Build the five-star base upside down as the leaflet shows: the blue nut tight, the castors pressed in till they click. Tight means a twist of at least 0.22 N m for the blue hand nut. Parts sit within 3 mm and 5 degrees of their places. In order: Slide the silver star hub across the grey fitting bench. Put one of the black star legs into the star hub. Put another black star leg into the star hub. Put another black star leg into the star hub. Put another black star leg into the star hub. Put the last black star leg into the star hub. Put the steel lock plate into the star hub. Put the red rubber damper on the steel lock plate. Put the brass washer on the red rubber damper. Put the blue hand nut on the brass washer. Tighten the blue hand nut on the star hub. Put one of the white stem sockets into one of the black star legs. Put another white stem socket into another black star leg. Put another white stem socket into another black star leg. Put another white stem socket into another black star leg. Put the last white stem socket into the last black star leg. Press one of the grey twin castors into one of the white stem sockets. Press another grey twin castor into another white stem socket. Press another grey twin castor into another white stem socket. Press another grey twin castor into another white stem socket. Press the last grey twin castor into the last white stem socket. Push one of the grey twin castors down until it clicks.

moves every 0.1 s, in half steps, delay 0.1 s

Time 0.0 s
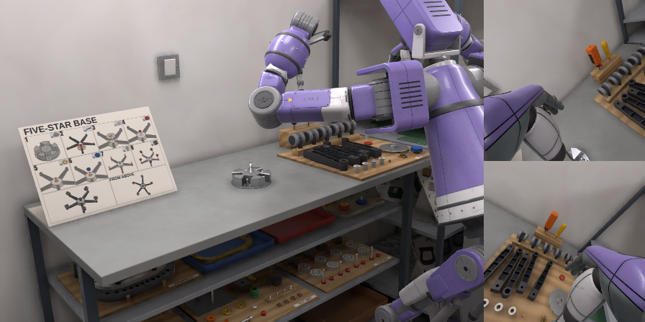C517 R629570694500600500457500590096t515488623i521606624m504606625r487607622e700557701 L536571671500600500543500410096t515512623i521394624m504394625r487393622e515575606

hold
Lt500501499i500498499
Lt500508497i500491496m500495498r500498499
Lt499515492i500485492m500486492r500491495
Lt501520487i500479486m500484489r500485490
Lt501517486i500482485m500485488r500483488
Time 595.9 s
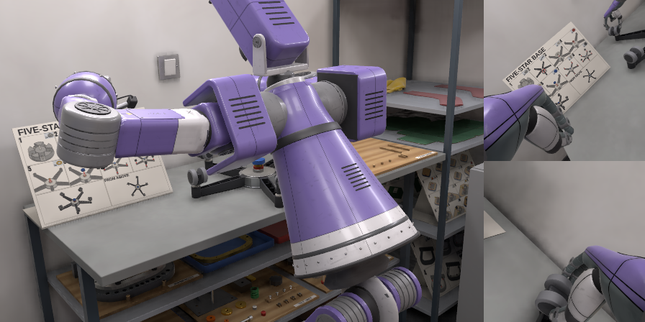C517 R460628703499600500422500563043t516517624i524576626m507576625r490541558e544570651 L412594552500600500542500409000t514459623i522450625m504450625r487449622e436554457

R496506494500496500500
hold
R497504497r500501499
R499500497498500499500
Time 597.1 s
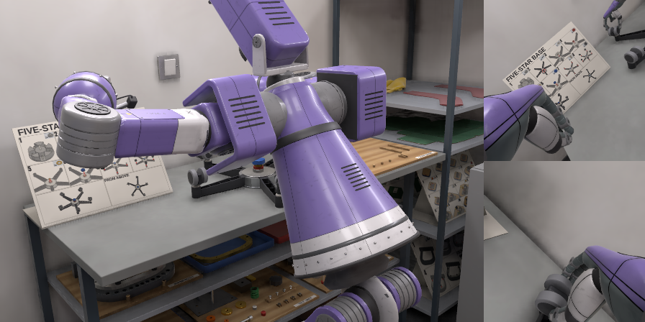C517 R460628702500600500421500562045t516516625i524576626m506576626r490543556e544570651 L411594552500600500542500409000t514459623i522450625m504450625r487449622e436554457

Rt500499500i500502500m500502500
Rt500498500i500502500m500502500
Rt500492500i500507500m500508500r500499504
Rt500491500i500509500m500509500r500498506
Rt500494500i500505500m500505500r500498507
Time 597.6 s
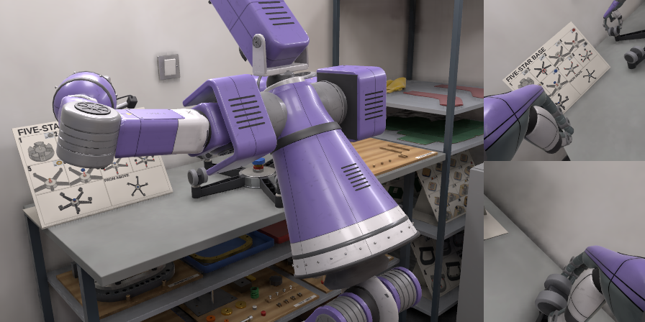C517 R460628702500600500421500562054t516512625i524581626m507581626r490542557e544570651 L411594552500600500542500409000t514459623i522450625m504450625r487449622e436554457

Rt499499500r500499505
R500492500r500500504
R500478500
R498456499
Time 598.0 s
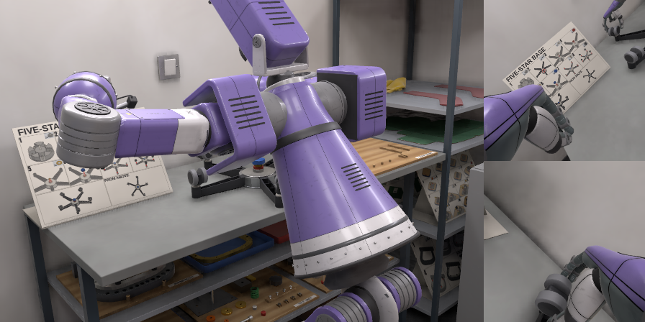C517 R460628702500600500421500562064t515507625i524586626m507586626r490540564e544569651 L411594552500600500542500409000t514459623i522450625m504450625r487449622e436554457

R499440497
R515430495e522462505
R541426496500502500500e549454508
R572438494500506500500
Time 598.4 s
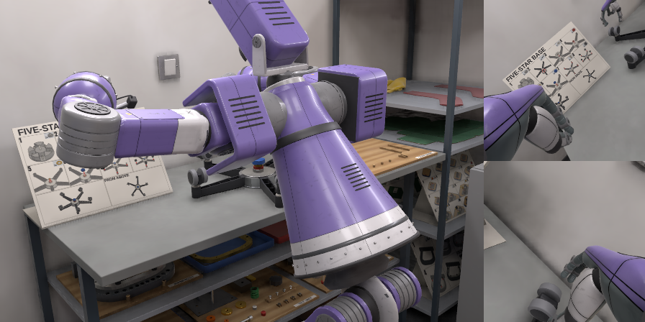C517 R461617702500600500421500562064t515507625i524586626m507586626r490541566e546564652 L411595552500600500542500409000t514459623i522450625m504450625r487449622e436554457

R596460489500508500500
R608482485498508499500
R615486486498510499500
R614488488498510499500
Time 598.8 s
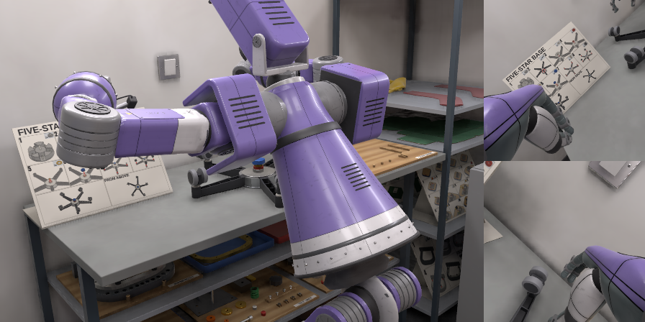C517 R479607700500600501424499566064t515507625i524586626m507586626r490541566e566558653 L412594552500600500542500409000t514459623i522450625m504450625r487449622e436554457

R612488487498508499500
R612488487498508499500e601500471 Le500502500
R614488488498508499500e598502463
R612488487498508499500
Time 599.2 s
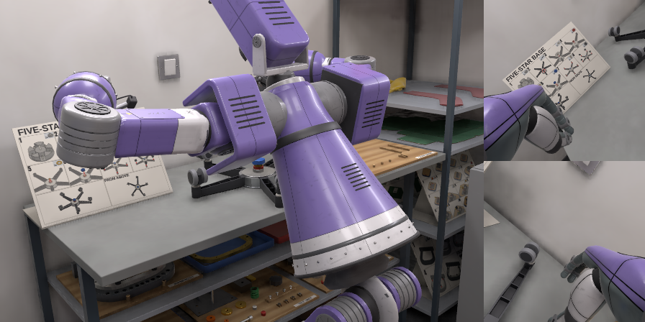C517 R503604697500600501429499570064t515507625i524586626m507586626r490541566e589558649 L411595552500600500542500409000t514459623i522450625m504450625r487449622e436554457

R612488487498510499500
R612488487500510500500
R612488487500508500500
R612488487498508499500
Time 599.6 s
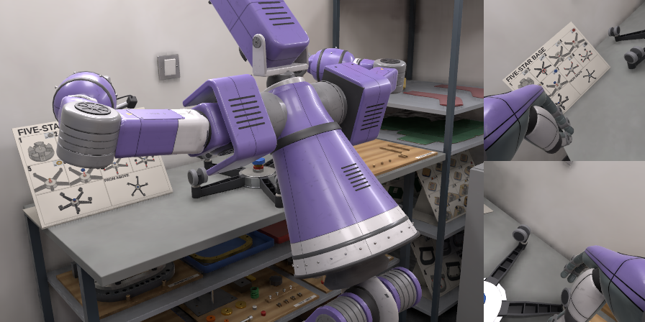C517 R526602694499600501434499575064t515507625i524586626m507586626r490541566e608562639 L411594552500600500542500409000t514459623i522450625m504450625r487449622e436554457

R614488488499508497500
R609486488499508497500
R603488487498508499500
R590490488498508499500
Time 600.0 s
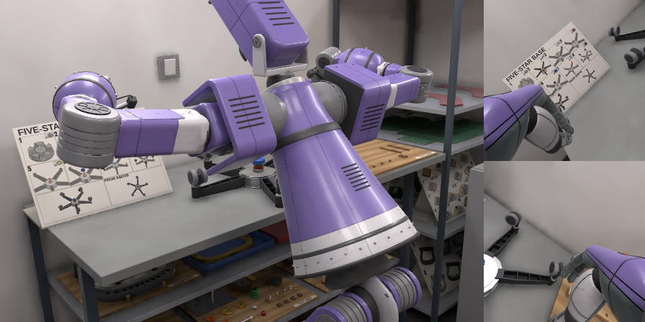C517 R550599692500600501439499579064t515507625i524586626m507586626r490541566e622566626 L411594552500600500542500409000t514459623i522450625m504450625r487449622e436554457

R576492491500506500500e526522459
R559494495500504500500e516520472
R541496496498504499500
R525496498
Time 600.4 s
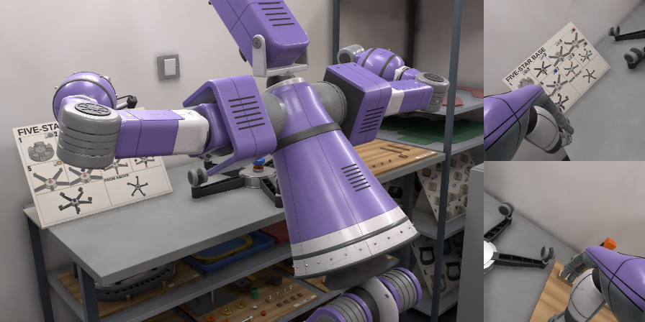C517 R566597690499600501442499581064t515507625i524586626m507586626r490541566e629571617 L412594552500600500542500409000t514459623i522450625m504450625r487449622e436554457

hold
R502500501
hold
hold
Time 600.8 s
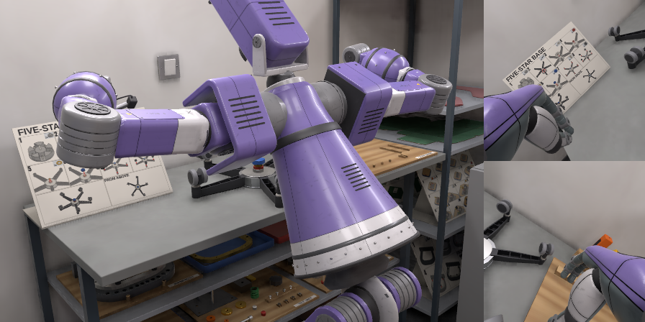C517 R569597690500600500443500582064t515507625i524586626m507586626r490541566e630571616 L411594552500600500542500409000t514459623i522450625m504450625r487449622e436554457

hold
hold
hold
hold
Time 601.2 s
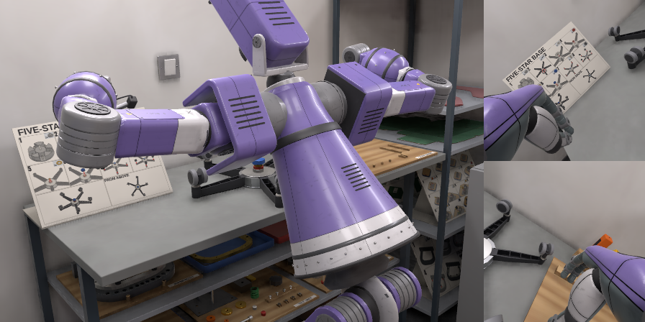C517 R569597690500600500443500582064t515507625i524586626m507586626r490541566e629571616 L411594552500600500542500409000t514459623i522450625m504450625r487449622e436554457

hold
hold
hold
hold
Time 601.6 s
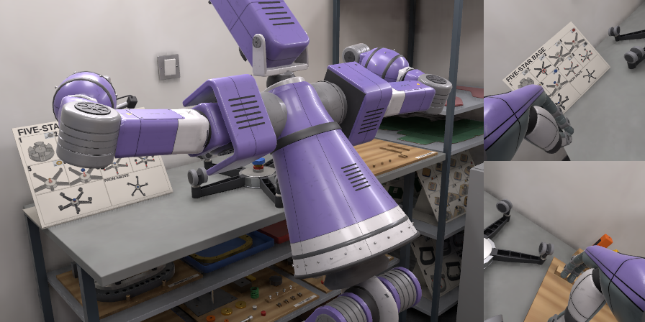C517 R569597690500600500443500582064t515507625i524586626m507586626r490541566e629571616 L411594552500600500542500409000t514459623i522450625m504450625r487449622e436554457

done
